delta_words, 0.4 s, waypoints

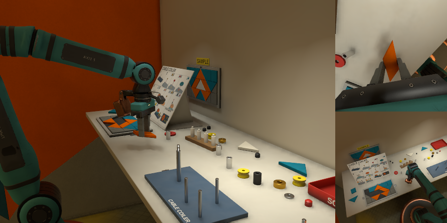R -97 326 1122, 0 100 0, -39 -1 -92, 34. Camera 389, -1 22 98, 100 3 0

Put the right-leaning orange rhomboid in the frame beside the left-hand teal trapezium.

R left 44 up 9 away 111 tipaway 0 close 6
